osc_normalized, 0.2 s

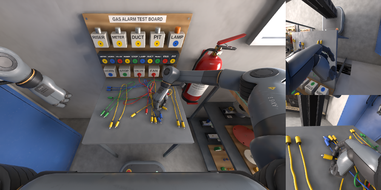R 465 -120 758, -21 -17 -96, -59 81 -1, 6, tips 18 30 107, 25 62 109, 6 44 75, -13 40 67. L 406 371 945, 62 31 -72, 44 63 64, 6, tips 17 -30 107, 25 -62 109, 6 -44 75, -13 -40 67. Base. Head 0 50. Camera 126 0 1282, 65 0 -76, 0 -100 0

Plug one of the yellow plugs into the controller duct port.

[0.000, 0.000, 0.000, 0.000, 0.000, 0.000, 0.92, 0.000, 0.020, -0.005, 0.000, -0.025, -0.005, 0.000, 0.000, 0.000, 0.000, 0.000, 0.000, 0.000, 0.000, 0.000, 0.000, 0.000, 0.000, 0.87, 0.000, 0.000, 0.000, 0.000, 0.000, 0.000, 0.000, 0.000, 0.000, 0.000, 0.000, 0.000, 0.000, 0.000, 0.000, 0.000, 0.000]
